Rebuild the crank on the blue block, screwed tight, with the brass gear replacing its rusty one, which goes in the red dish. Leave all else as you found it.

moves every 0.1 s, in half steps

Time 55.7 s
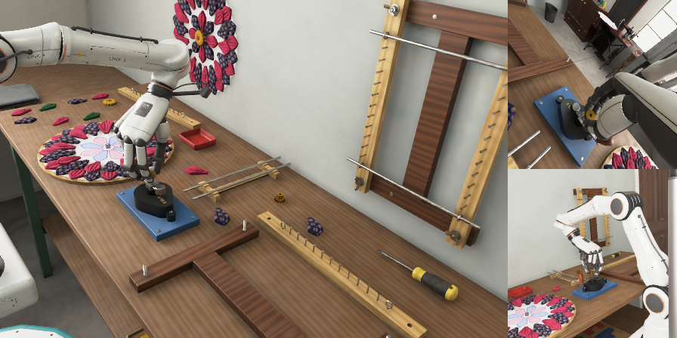C530 R441650499500600501452501412020t521542676i534581678m509584678r485561580l469560572e372569469

R464486484
R454498481500502500500
R452508481
R454518481
R454524481500502502500
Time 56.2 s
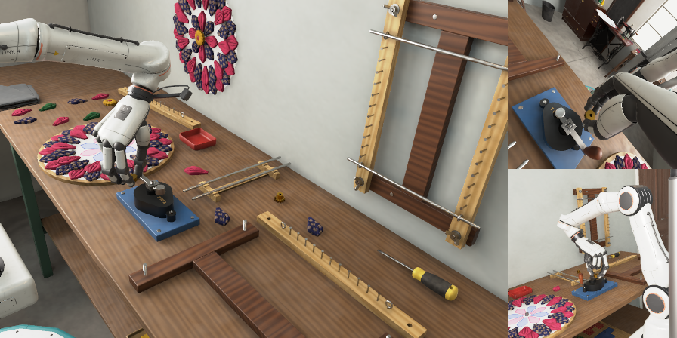C530 R430652495501600501451501413020t521542676i534581678m509584678r485561580l469560572e363565463

R456524481
R458526482500502500500
R458528482
R458532482500502502500
R462534484500502502500
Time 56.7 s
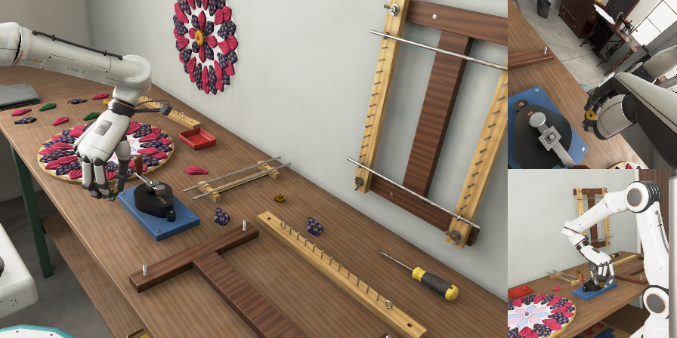C530 R419660491501600501450501413020t521542676i534581678m509584678r485561580l469560572e356563458

R464536484t503519495i498492498m500491496
R466536485500502502500
R475540488
R489542494
R496534497
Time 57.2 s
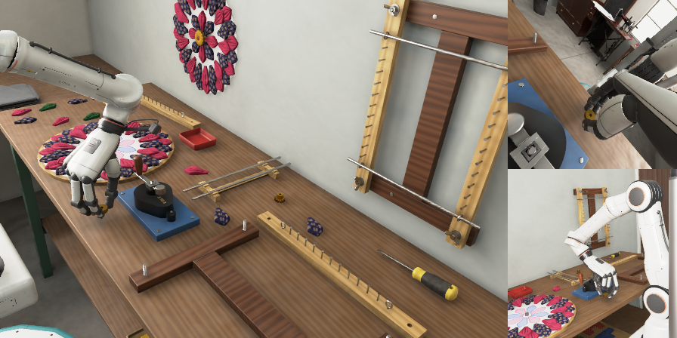C530 R412672488500600501449501414020t522542676i534582678m509584678r485561580l469560572e354562457

R498524498
R500514498
hold
R500502500
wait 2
Rt501509498i499495499m500495498
Rt499500500i500499500m500499500
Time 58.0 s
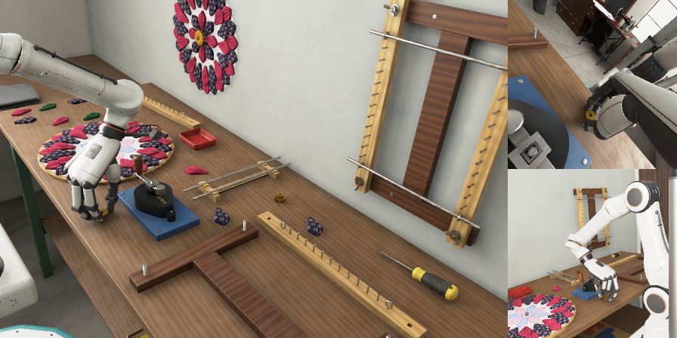C530 R412675488500600500449500414020t522542676i534582678m509584678r485561580l469560572e356563458

Rt500499500i500501500m500501500
Rt500499500i500502500m500502500
Rt501499500i500503500m500503500
Rt501498500i500504500m500503500
Rt500492500i500515500m500509500r500497504l501497503
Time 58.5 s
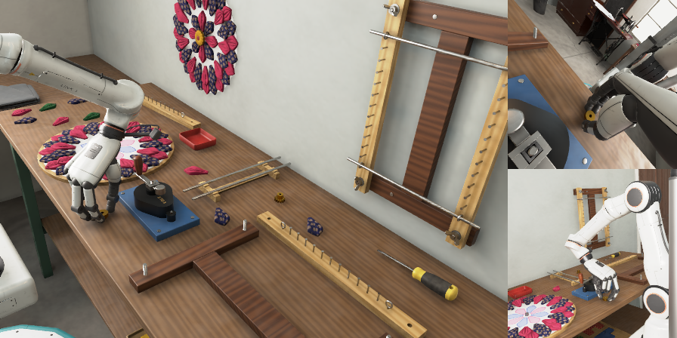C530 R412675488500600501449501414025t522540677i534583678m509588678r485561580l469560572e356563458

Rt500491500i500518500m500509500r501496505l500498504
R498500498t499491500i500517500r500498508l501498508
Rr500499505l501500505
Rt500501500r500500503l501500502
Rt500505500i500502500r500500503l500500502
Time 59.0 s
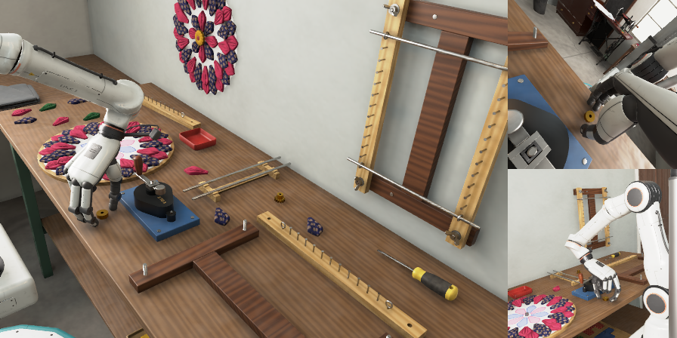C530 R412675488500600501449501414049t521530677i533603678m509596678r486557588l469557580e355563458

R500494500t500506500i500500501r500500503
R500482500t500503499i500504500m500499499r500500505l501499504
R500472498t501509498i500497499m499496498r500500501l501499501
R500468498t501515497i499492499m499493498r500501496l501500497
R500474500t499499501i500497501m500502501r500500501l500500501
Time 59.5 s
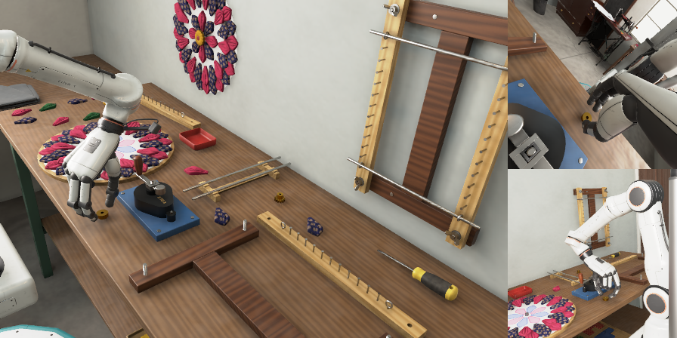C530 R412670488500600501449501414032t522543675i533600677m508592676r486557591l470556582e354562456

Ri501498501
R500498498i501498500
Ri500497500
hold
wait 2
Rt500494501i499507502m500495497
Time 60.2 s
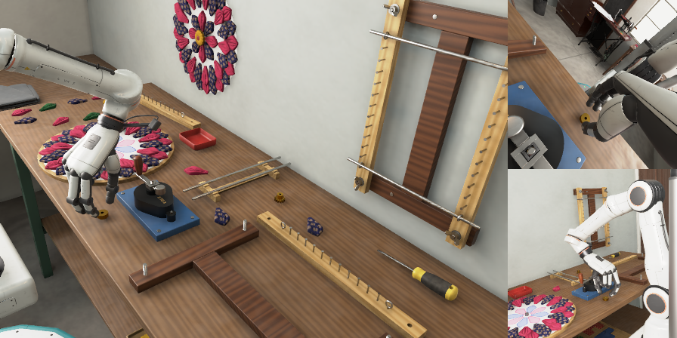C530 R412668488500600501449501414040t521536677i533597678m509596678r486557594l470556584e353562456

Rt500479503i496523504m498477480
Rt501467502i496540501m499465453
Rt501458497i493535497m500477447
Ri492525494m502492456
Rt500483496i493511496m501500478
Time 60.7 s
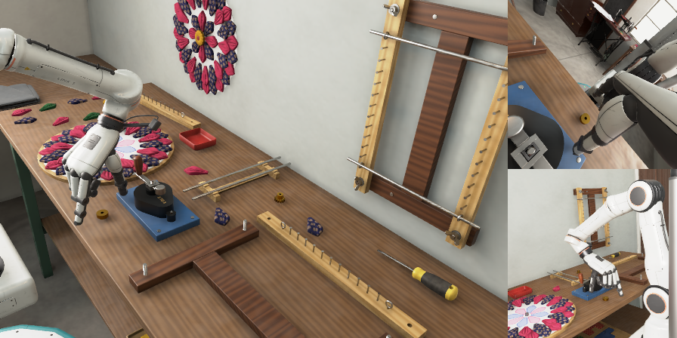C530 R412668488500600501449501414094t522488676i524644678m509562612r486557594l470556584e353562456

Rm501500489
Rm500500496
hold
R500498500500498500500t500509502i500497501
R504490501500488500500t500515502i500491501
R508482503500476498500t500516501i500488501
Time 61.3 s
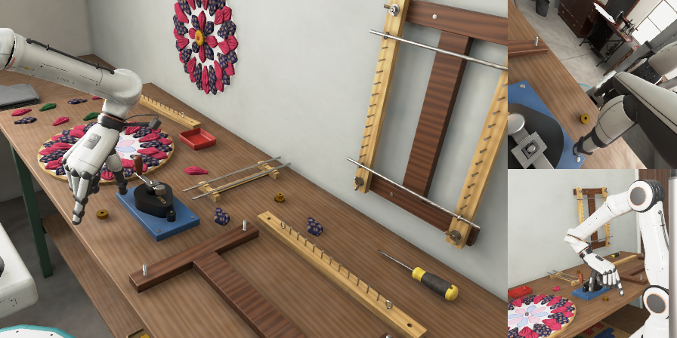C530 R413668488500600501452501412088t521493677i521642678m509562605r486557594l470556584e353562456

R511482506500468498500t500511500i500488500
R513484506500462500500t500511500i500489500
R515484506500460500500t500513500i500489500
R515484506500458500500t500512500i500489500
R515484506500456498500t500510500i500489500
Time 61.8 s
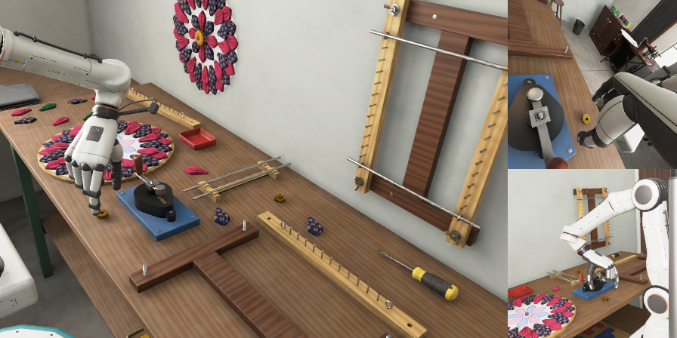C530 R416663490499600501486501401057t521514677i522621678m509562605r486557594l470556584e349561454

R515484506500456498500t500509500i500489500
R515482506500458498500t500509500i500488500
R513484506500460500500t500509500i500488500
R515484506500458500500t500509500i500488500
R517482507500456498500t500510500i500494500
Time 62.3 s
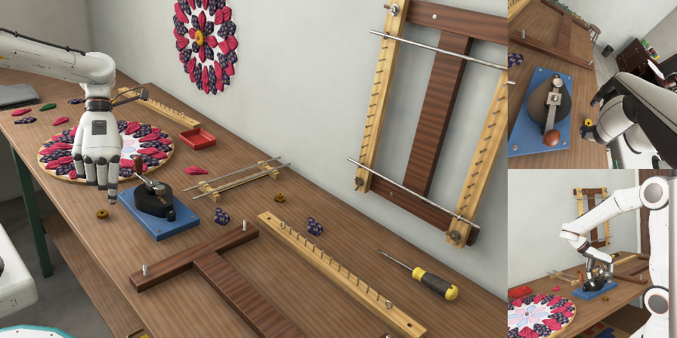C530 R421659492499600500527501404033t521528677i522602678m509562605r486557594l470556584e343561448

R515482506500458498500t500503500i500494500
R514484504502460498500t501507498i501490498m500500499r500500499l501500499
R515484506502458498500t500501500i500497500m500500501r500500501l501500500
R515482506500456498500t500506499i500494499m500500499r500500499
R517482507500458498500t501517496i502483495m500500496r500501496l500500497
